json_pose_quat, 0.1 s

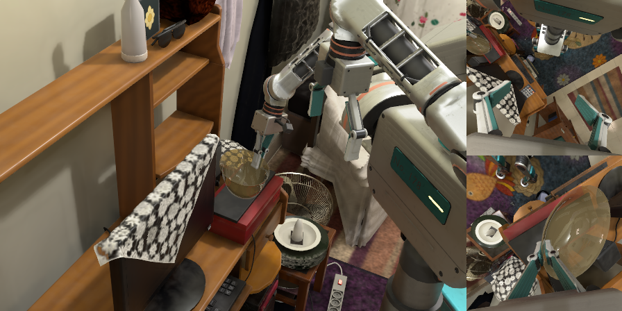R 235 -606 174, 24 11 -96, 87 42 27, 5. L 341 -28 678, 0 0 -100, 0 100 0, 144. Camera 856 790 1307, -29 -75 -59, -95 32 5
{"right": {"position": [0.235, -0.606, 0.174], "rotation": [0.072, 0.525, 0.841, 0.113], "gripper": 0.005}, "left": {"position": [0.341, -0.028, 0.678], "rotation": [0.000, 0.001, -1.000, 0.001], "gripper": 0.144}}

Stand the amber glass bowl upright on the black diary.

{"right": {"rotation": [0.068, 0.526, 0.841, 0.111], "gripper": 0.035}, "left": {"position": [0.342, -0.028, 0.678]}}
